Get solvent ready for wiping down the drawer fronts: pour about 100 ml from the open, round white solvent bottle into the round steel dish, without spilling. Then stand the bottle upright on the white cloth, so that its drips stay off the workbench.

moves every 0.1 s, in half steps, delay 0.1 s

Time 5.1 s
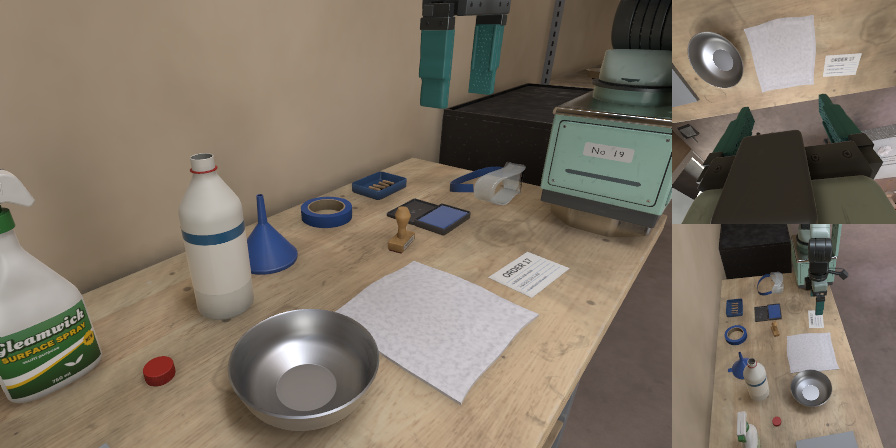C527 R533524373500600500567500574094e594441421

hold
Re494500508
Re483500520
Re476502529
Re473502532
Re473504532
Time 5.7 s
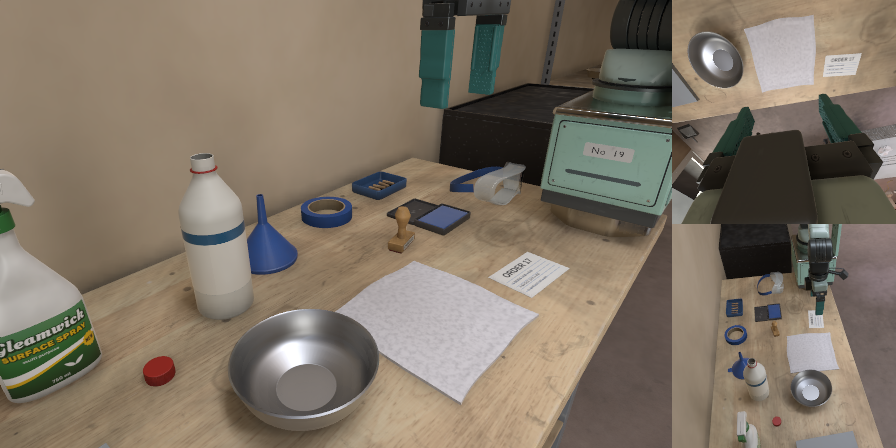C527 R533524373500600500567500574094e589441426

Re472508530
Re472510530
Re470512531
Re470514531
Re469516529
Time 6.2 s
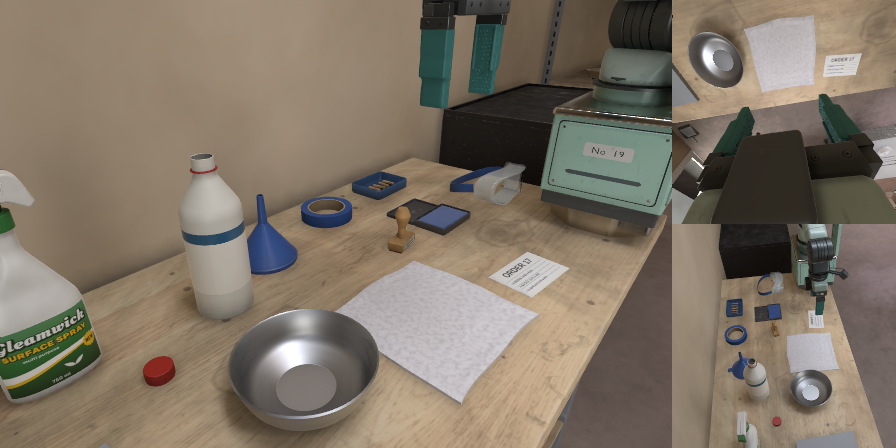C527 R533524373500600500567500574094e582444434

Re469518529
Re467522528
Re467524528
R498502501e470526524
R494504502501498504500e483516512
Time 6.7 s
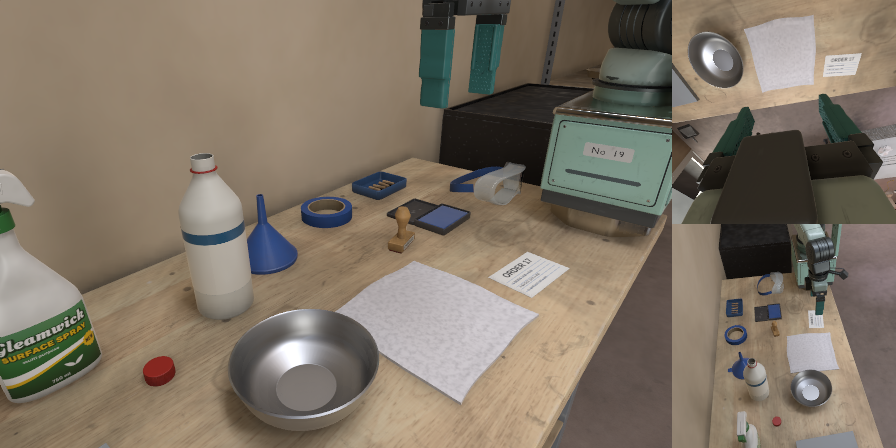C527 R532524373500600500567500574094e573450442

R489508504502498508500
R480514504506494511500
R470522505507492515500
R461530509509492522500
R453536511511490526500
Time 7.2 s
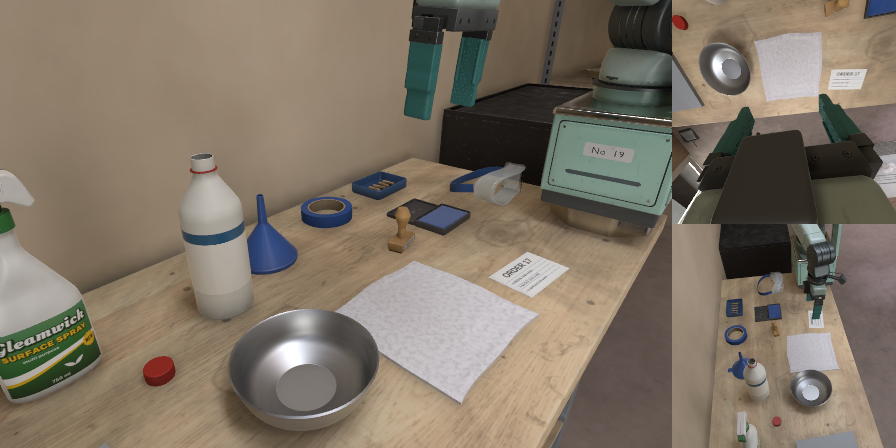C527 R526529374488599505563504577094e573451440

R445540512514488529500
R441544513514488529500
R442546510512486530500
R441550513512486530500
R442550510514488529500e491526478
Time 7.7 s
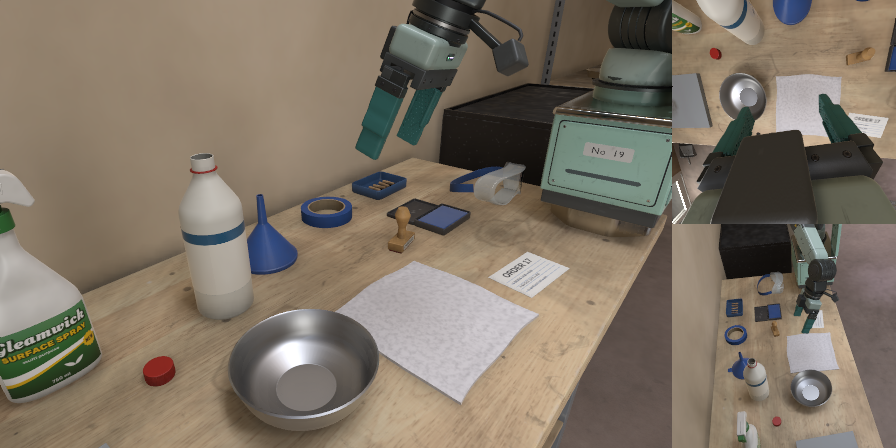C527 R511540377461591513552510585094e572455434

R443550512514488531500
R442550510512488532500
R444548510512488532500
R445550512514486531500
R446548509514486529500
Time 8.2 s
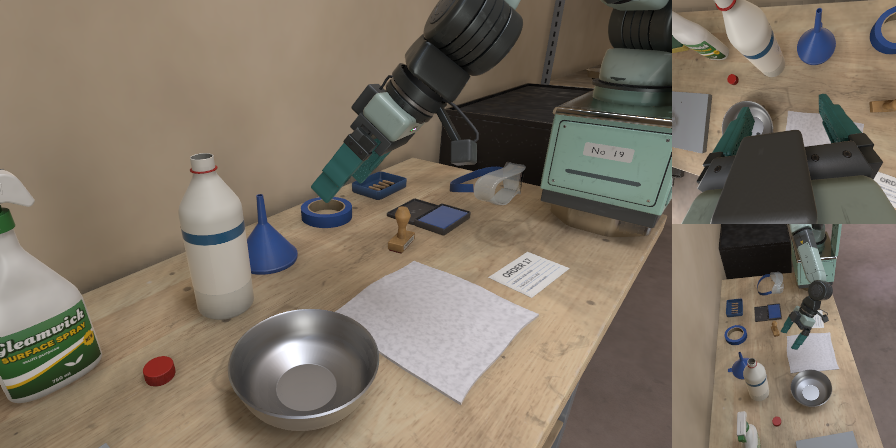C527 R495554380436575518539511592094e570463426

R448548508512488530500
R452544507512488532500
R452544507512486532500
R454542507512486532500e486562477
R458540507514488531500e482568485
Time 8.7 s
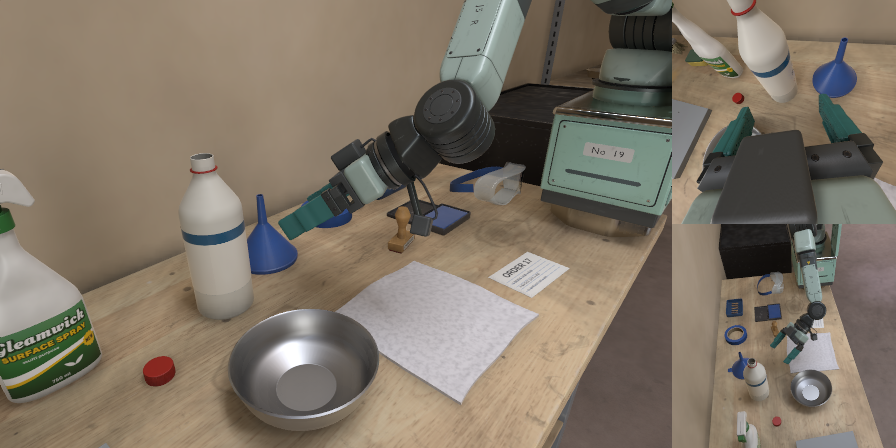C527 R482566382416552516524509597094e567478418

R462536506514488529500
R465530503512488530500
R471526501511488528500
R479518500510490524500
R485512501508492518500
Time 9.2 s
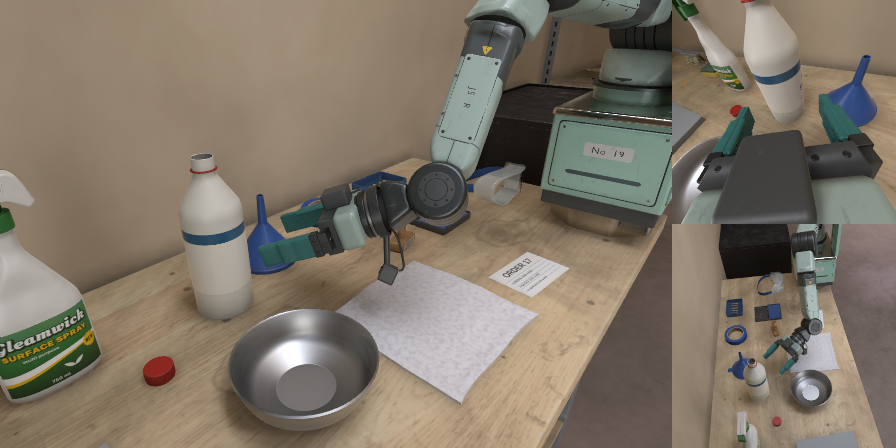C527 R474574383405528512513502599094e566494414

R490508501504494513500
R494506502503496510500
R497502499
hold
hold
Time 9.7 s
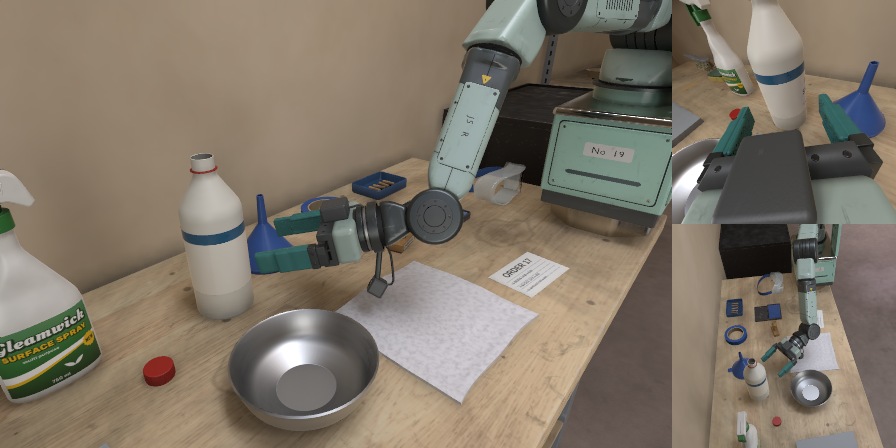C527 R472575383403521509509500600094e566498413

R498500501
R492500502
R482500504
R465500503
R449500504
R437500506
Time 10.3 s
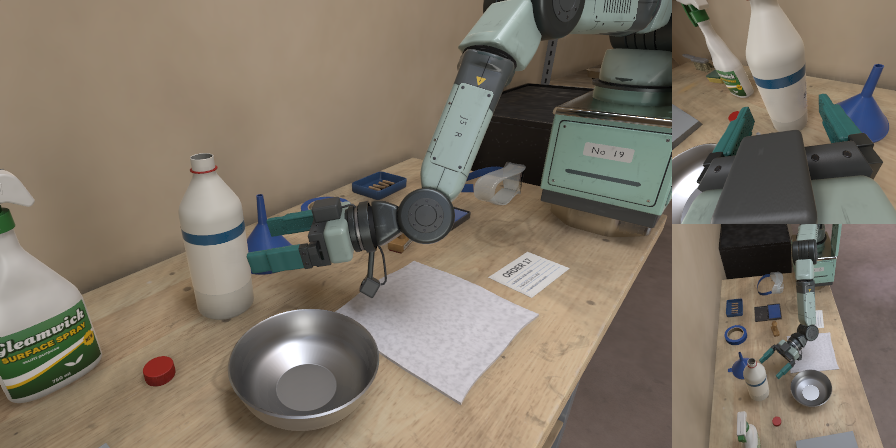C527 R468575383403521509509500600094e565500414

R433500507
R437500506
R445500505
R458500505
R475500502
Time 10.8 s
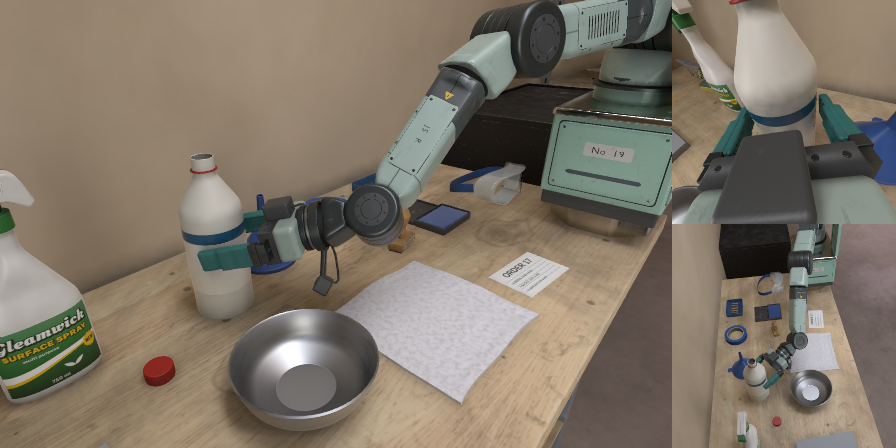C527 R451575385403521510510500600094e562516418

R487500500
hold
hold
hold
R500500500500500500460
R500500500500500500460
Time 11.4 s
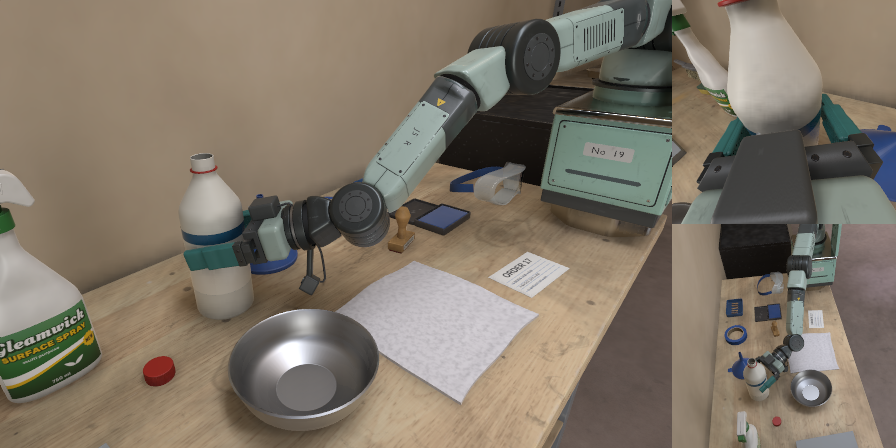C527 R448575385403521509509500600094e562518418

R500500500500500500460
R500502500500500500460
R500502500500500500490
R500502500500500500490
R503496501500500500490
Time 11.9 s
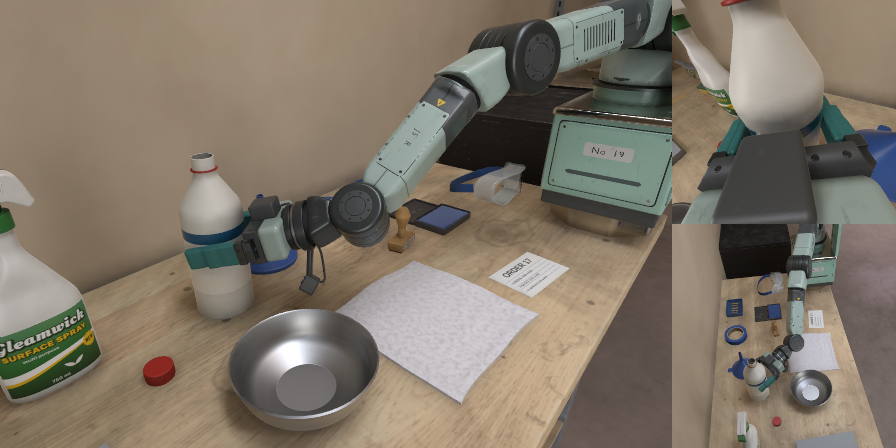C527 R448575385403521509509500600087e562518418

R506488500
R514474498502500499500
R526460496506500500500
R536456495516500499500
R544464494525500500500
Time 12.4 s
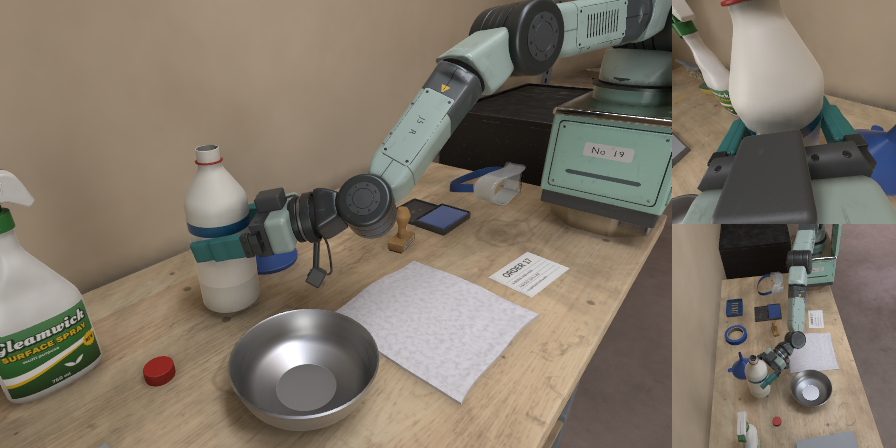C527 R453570385403521510509496600087e563506417

R549474495532500500500
R549484497535498499500
R549488495535498499500
R545494496535500499500
R542500495535500499500
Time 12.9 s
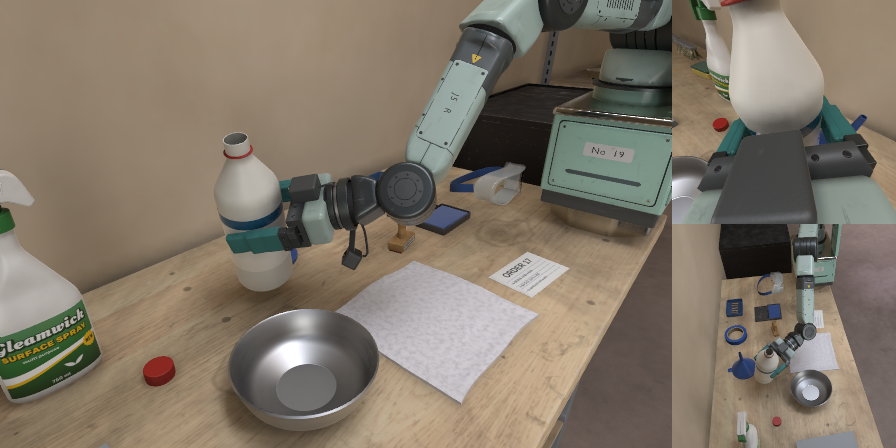C527 R466565384403519514507467594087e567495411

R542504495537498498500
R539508496535498497500
R536512495535498497500
R532512496535500499500
R528514495537500498500
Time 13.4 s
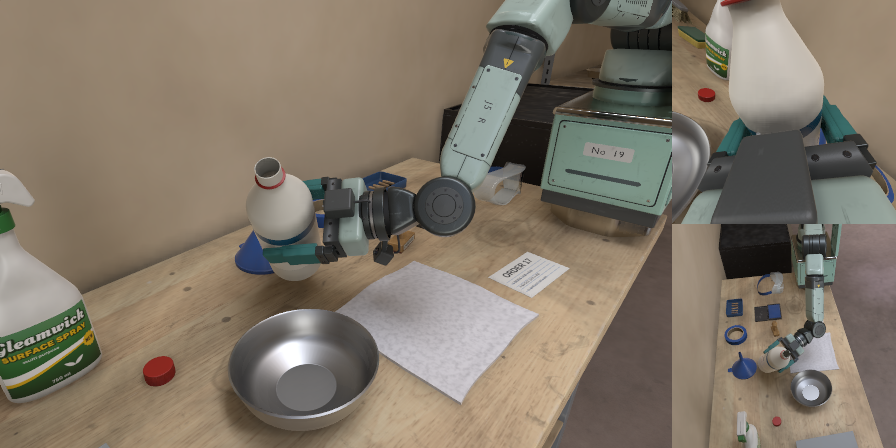C527 R475567383403516518505441580087e571494406

R522516497535498499500
R518516498535498499500
R516516497535498499500
R513516496535498497500
R508516499535498497500
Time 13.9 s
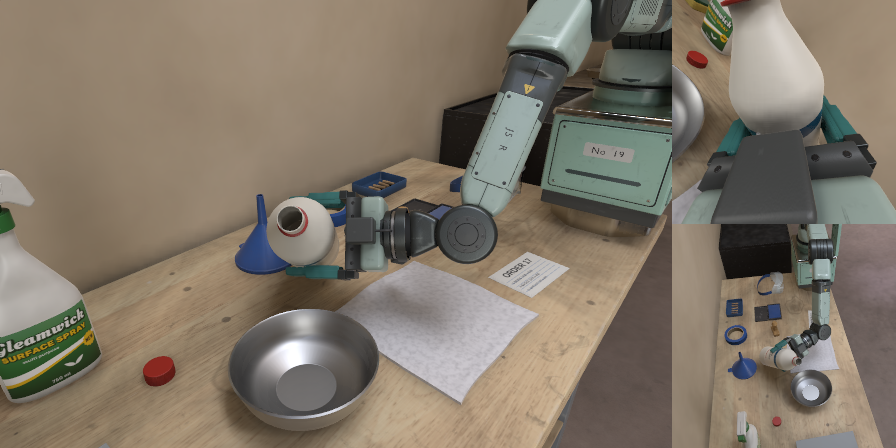C527 R481572382403511521503418557087e575499401

R506516500535500499500
R504514499531500498500
R501510497527498498500
R500506500521498500500
R500504500515500499500
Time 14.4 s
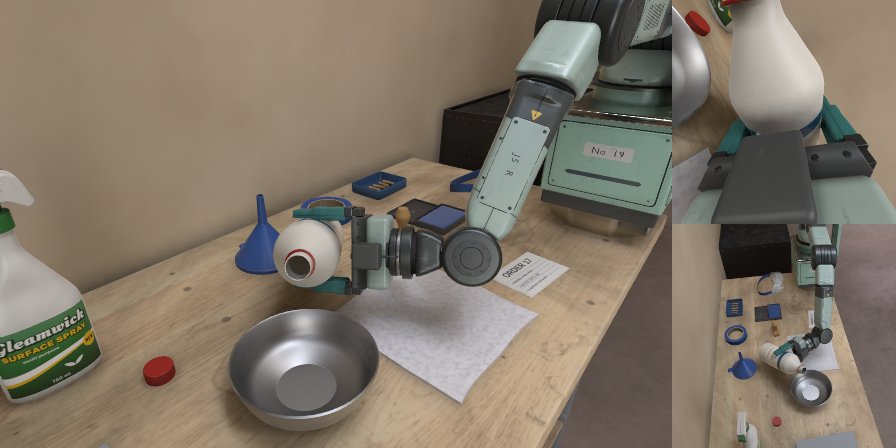C527 R483576381403506523501404529087e577506398

R500502500508500499500
hold
hold
hold
R501496502506500500500
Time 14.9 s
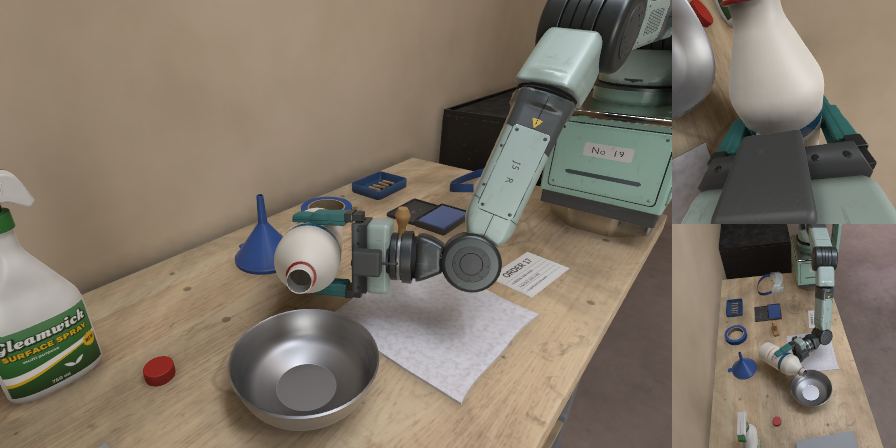C527 R483576381403505523500403524087e577507398

R499494503513500500500
R499494503515500501500
R501492502515500501500
R500492500515500499500
R500490500516500499500
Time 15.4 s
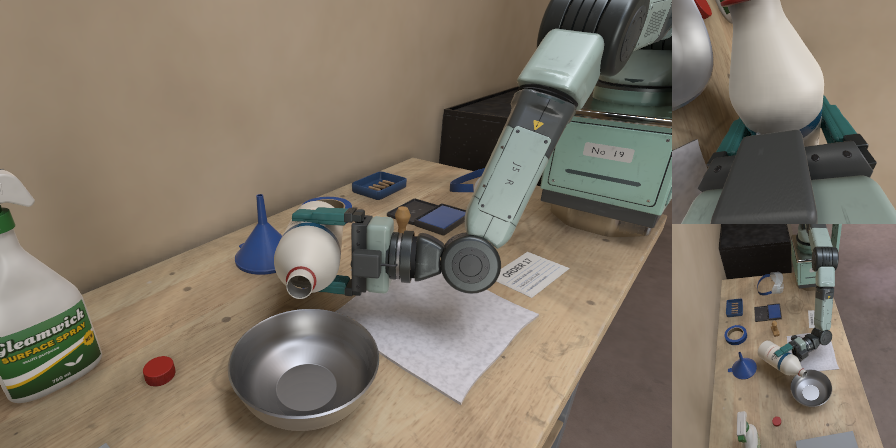C527 R483575382403502523501401513087e578507397

R500490500516500499500
R499490498515500499500
hold
R500496500503500501500
hold
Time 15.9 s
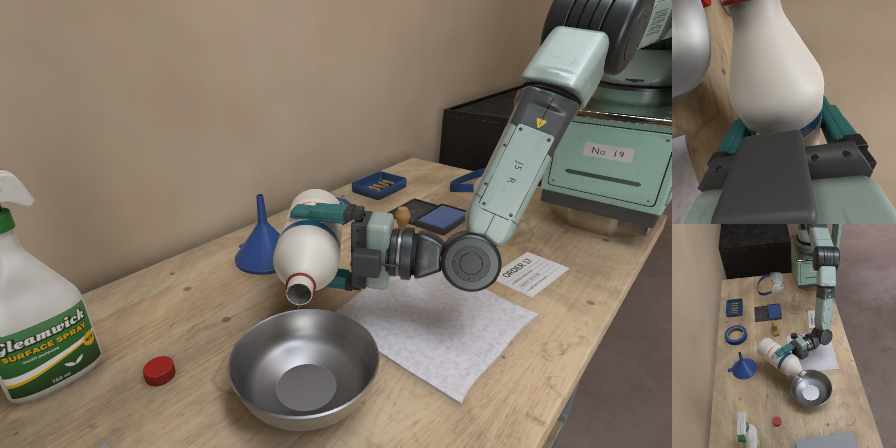C527 R483574382403501523500400503087e579507397

hold
hold
hold
hold
hold
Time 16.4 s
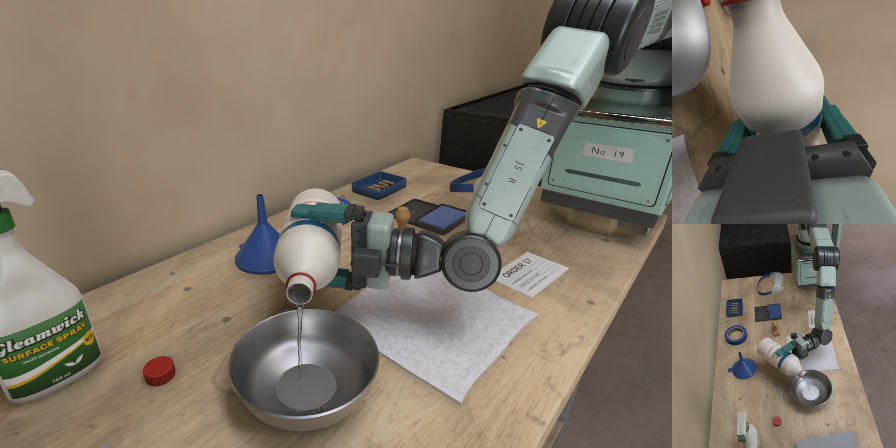C527 R483573382403500523500400503087e579507397

hold
hold
hold
R500498500502500499500
hold
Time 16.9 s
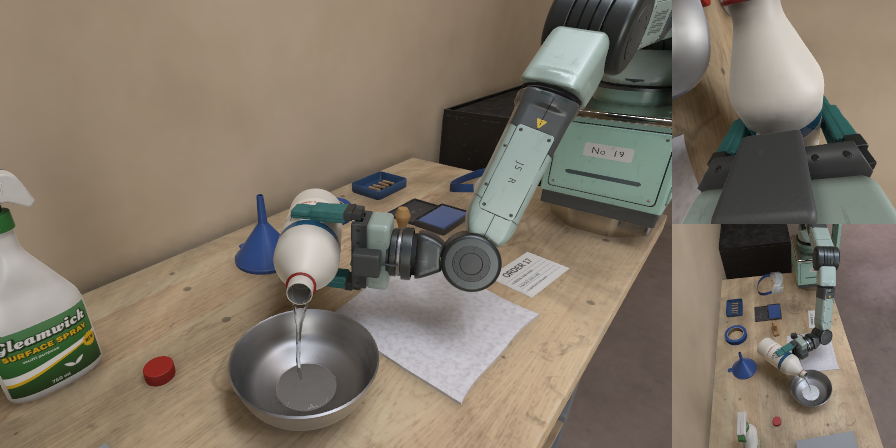C527 R483573382403500523500400503087e579507397

R500496500504500501500
hold
hold
hold
hold
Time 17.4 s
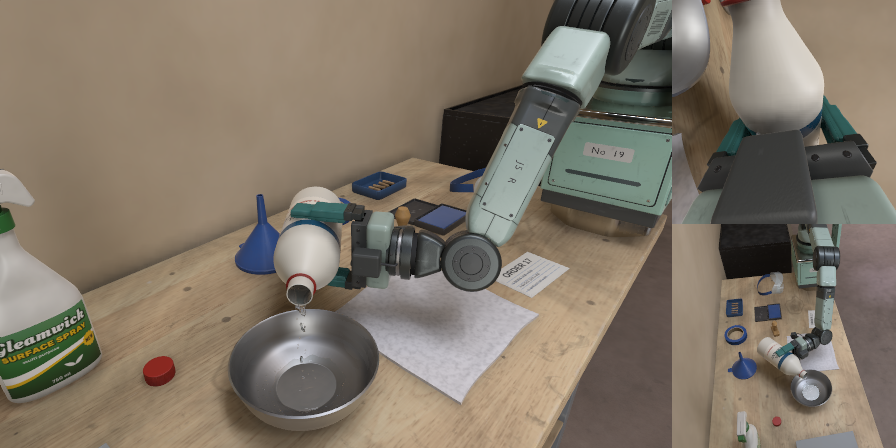C527 R483573382403500523500400500087e579507396

hold
hold
hold
hold
hold
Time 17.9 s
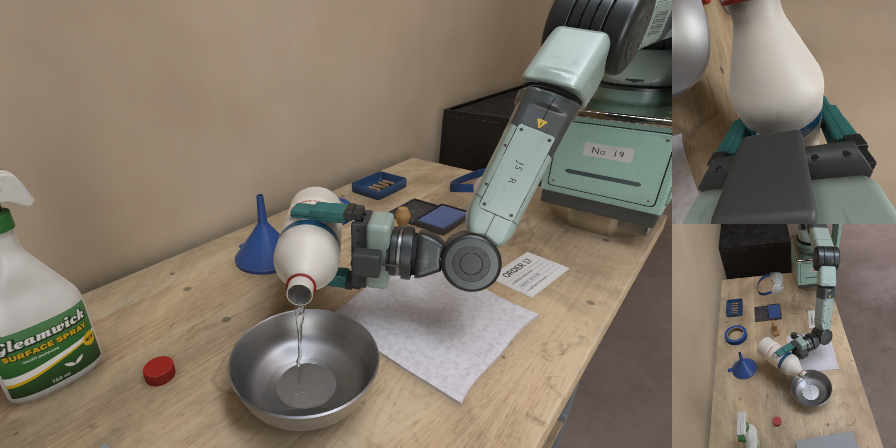C527 R483573382403500523500400501087e579507396

R500498500502500499500
R499496498504500501500
R499496498504500501500
R500496500504500501500
hold
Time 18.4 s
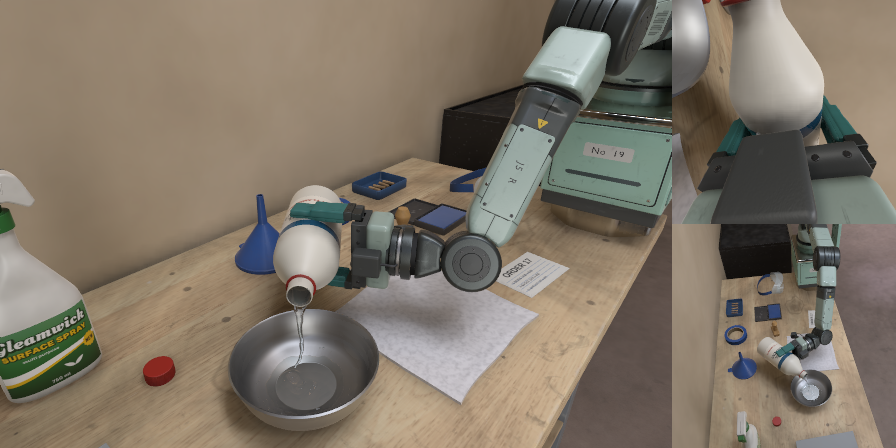C527 R483573382403500523500400498087e579507396

R500498500502500499500
hold
hold
hold
hold
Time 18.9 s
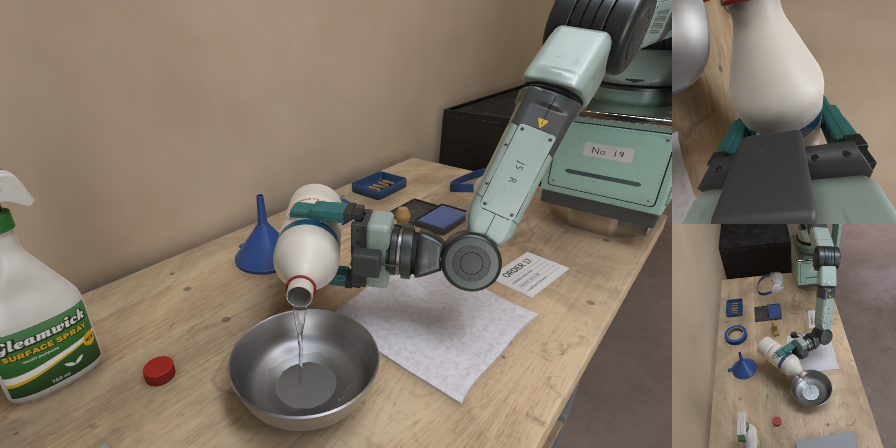C527 R483573382403500523500400497087e579507396

hold
hold
hold
hold
hold
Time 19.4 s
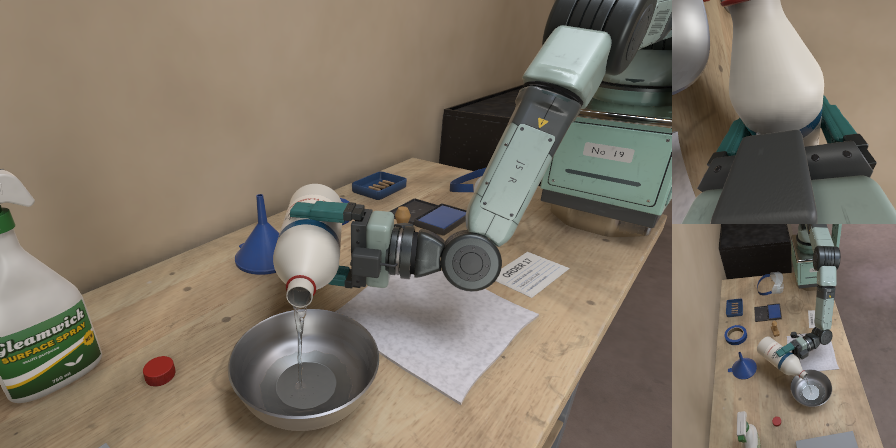C527 R483573382403500523500400497087e579507396

hold
hold
hold
hold
hold
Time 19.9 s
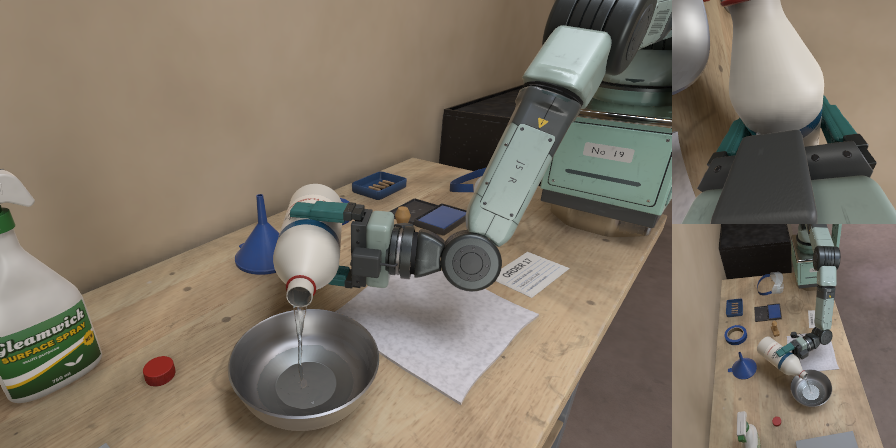C527 R483573382403500523500400497087e579507396

hold
hold
hold
hold
hold
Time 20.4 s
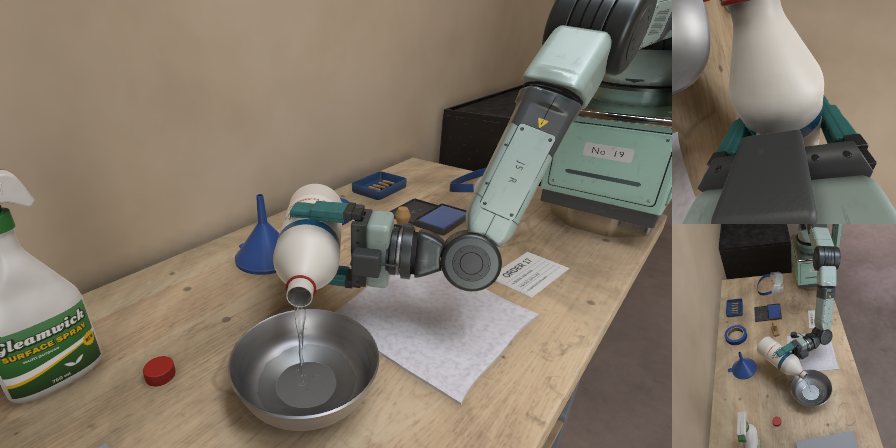C527 R483573382403500523500400497087e579507396

hold
hold
hold
hold
hold
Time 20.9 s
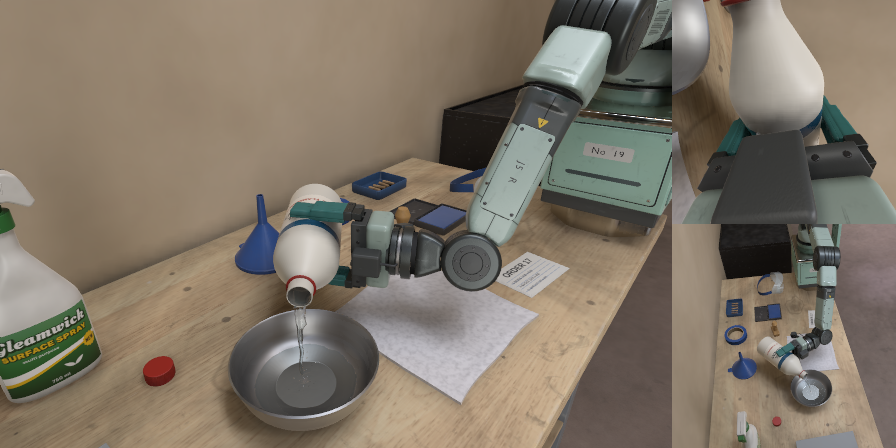C527 R483573382403500523500400497087e579507396

hold
hold
R500500500498500501500
R500504500492500501500
R501508502484500501500
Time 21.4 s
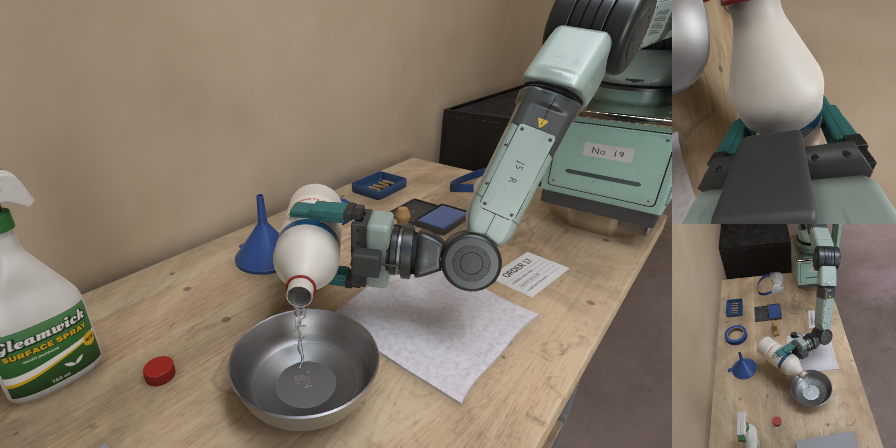C527 R483573382403500523500400499087e579507396

R501512502475500502500
R500514500471500501500
R499510498468500500500
R501502496465502501500
R503490495465504501500
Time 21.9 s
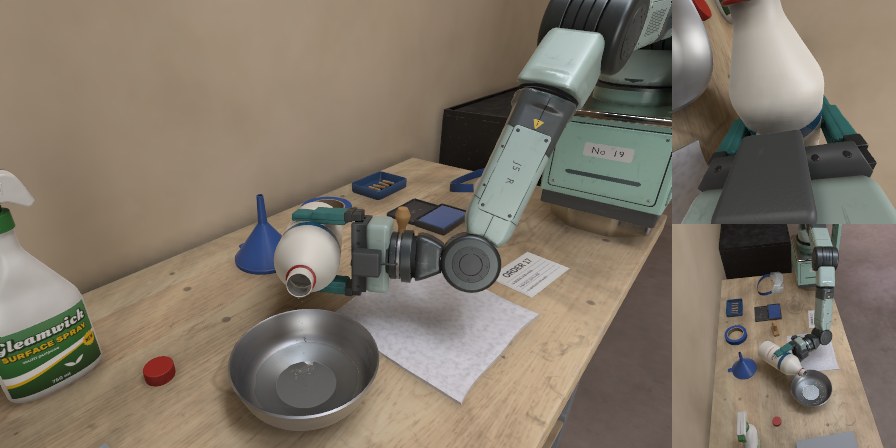C527 R483576382403505523501403524087e577506398

R506482492467506502500
R511476490469510502500
R517474488470512504500
R524476488470516504500
R529478486472518505500
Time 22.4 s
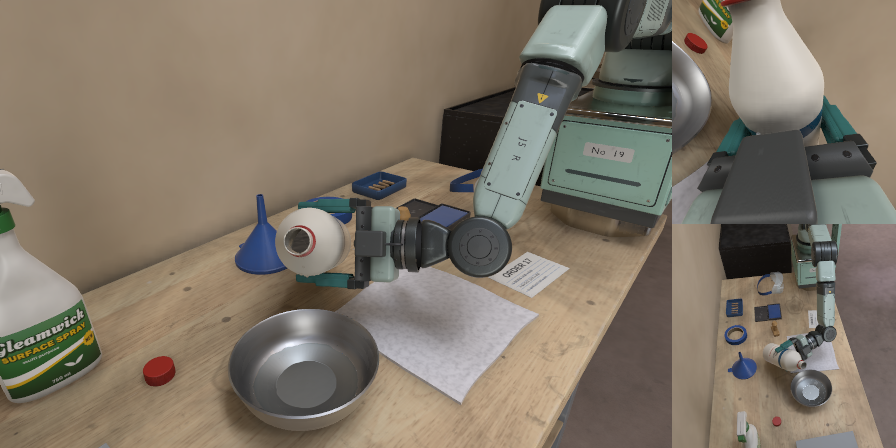C527 R486571379405511528506415553087e578500398

R536478486472518505500
R538480488471518507500
R539484490473520509500
R541488491473520509500
R544490492473520509500
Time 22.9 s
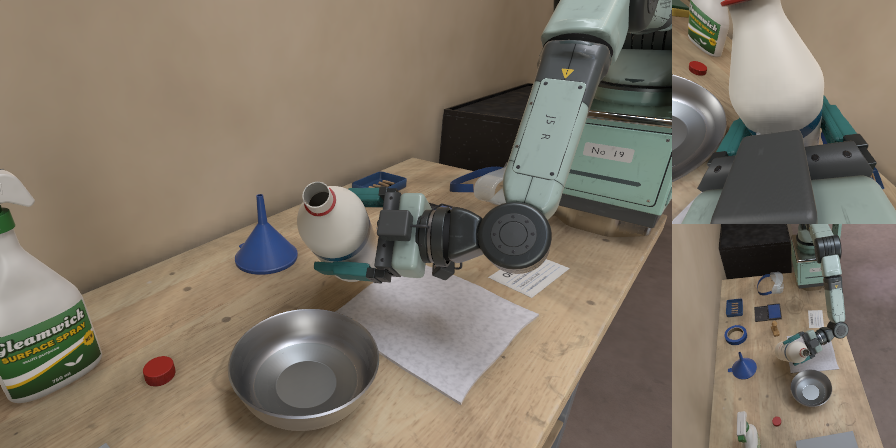C527 R496566376410515542522433571087e581496395

R545492496474520511500
R547494502475522512500e505494496
R546496506475520512500
R547496508475520512500
R546496506475518514500
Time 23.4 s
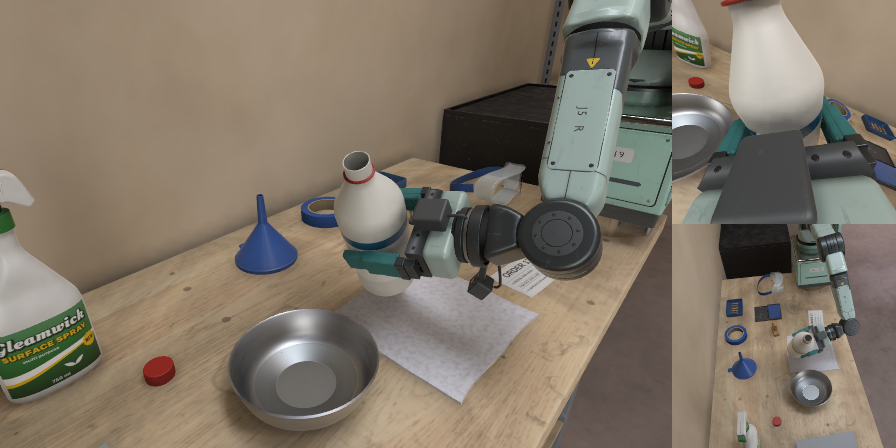C527 R508565376417519553541456580087e583494394

R544498507476518516500
R542500505474516517500
R539502504474514517500
R535506503475512519500
R528512502475508519500
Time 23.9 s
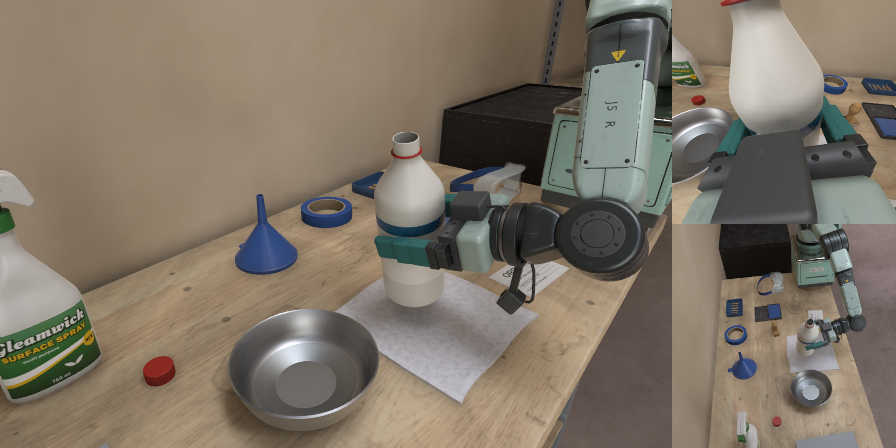C527 R519565377423520560558483580087e586492392

R521516501478504518500
R515526501489502510500
R509534501
R503530501
R500520500
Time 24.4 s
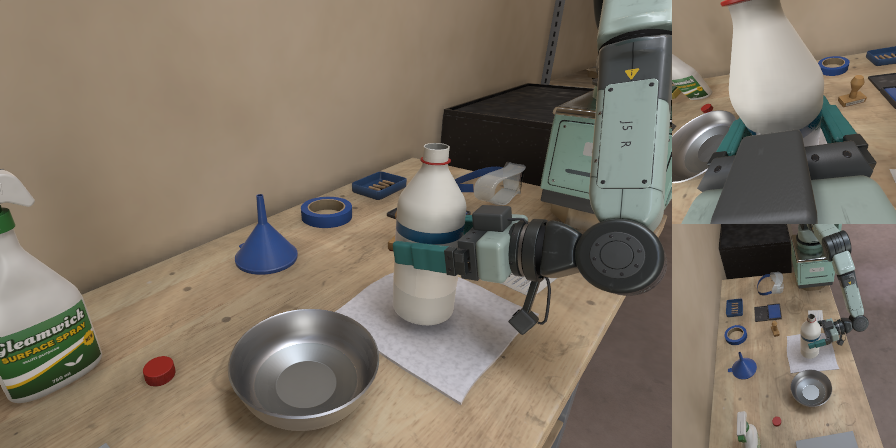C527 R524572378423520560561500579087e587497390

R500510500
hold
hold
R500500500497500499510
hold
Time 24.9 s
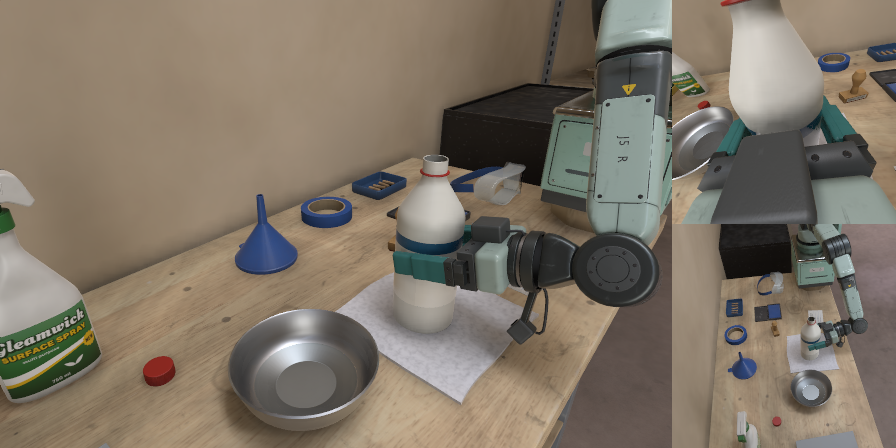C527 R524574378422520560561500579087e587498390

R500500500500500500500
hold
hold
hold
R505502496
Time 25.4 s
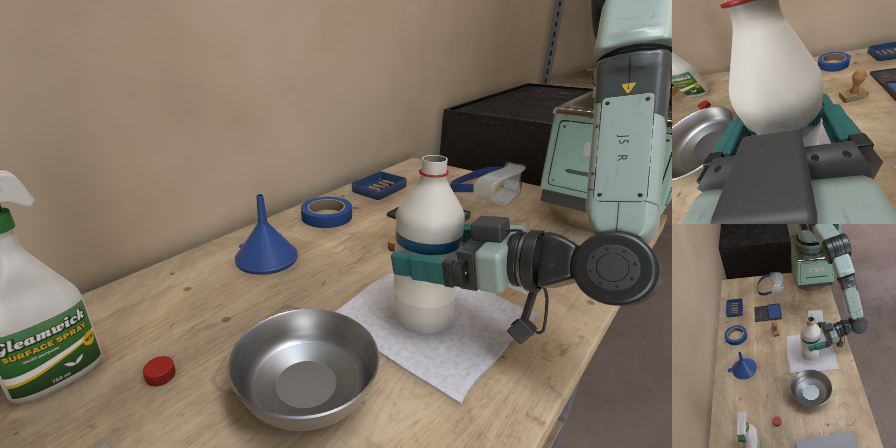C527 R524574378422521560561500579094e587498390

R510502492
R522500484
R536496474
R549490463
R555484457e528498483
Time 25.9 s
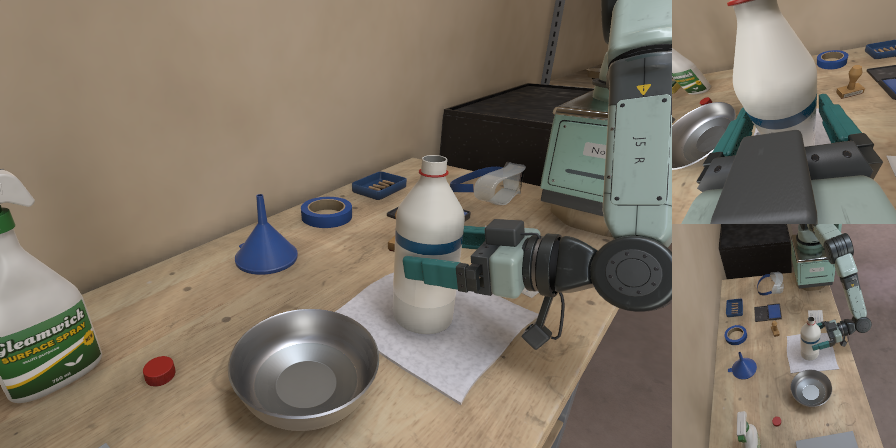C527 R529573373422521560561500579094e591498387

R559474454e528492483
R557462456
R548454461
R537452471
R524460482
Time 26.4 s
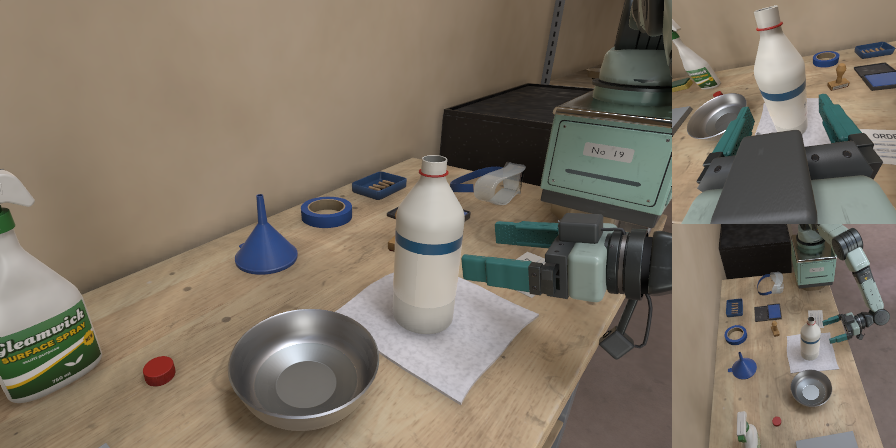C527 R544564362422521560561500579094e598493384

R515470489e517478494
R507484496
R503492497
hold
R500500500
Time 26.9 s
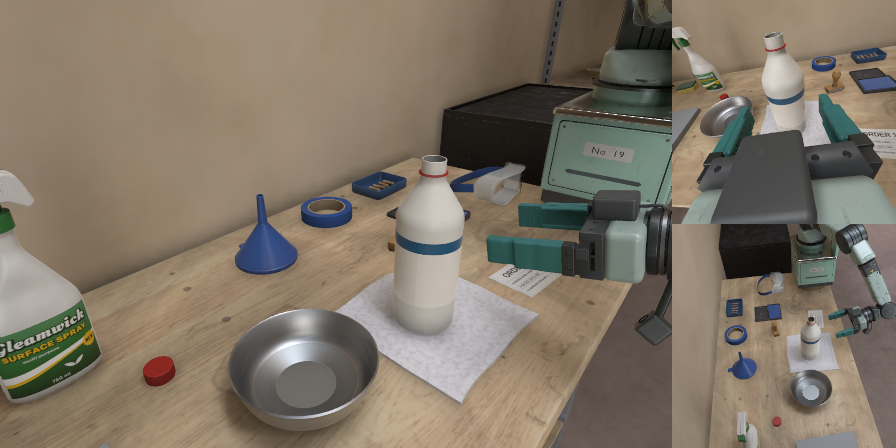C527 R547559360422521560561500579094e601489383

hold
hold
hold
hold
hold
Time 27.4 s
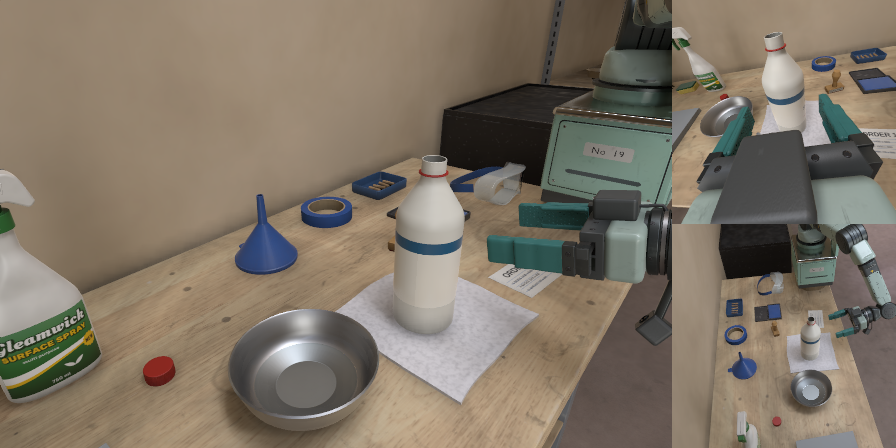C527 R547559360423521560561500579094e601489383

hold
hold
hold
hold
hold
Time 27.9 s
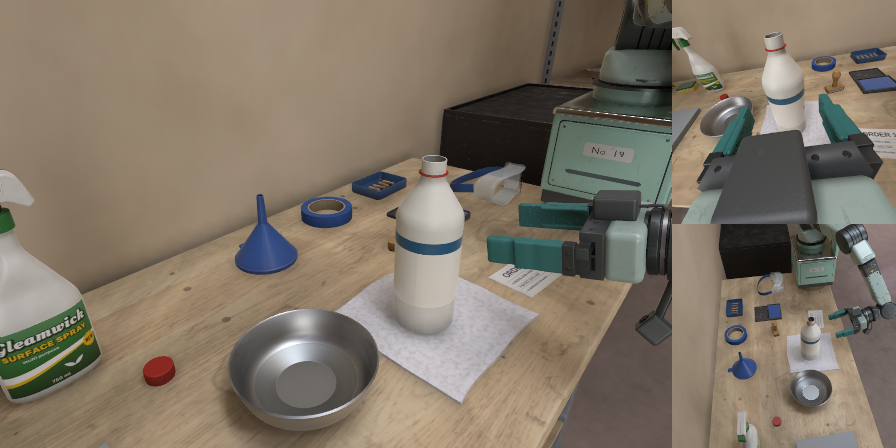C527 R546559360423521560561500579094e601490383

hold
hold
hold
hold
hold
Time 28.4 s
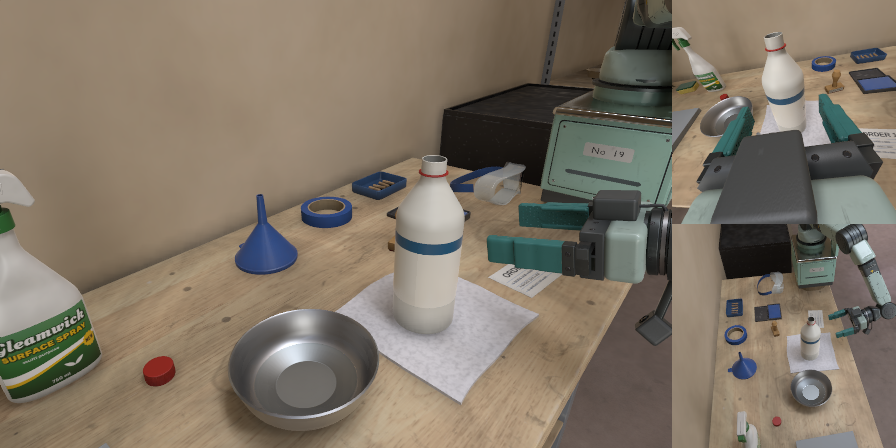C527 R546559360423521560561500579094e601490383

done
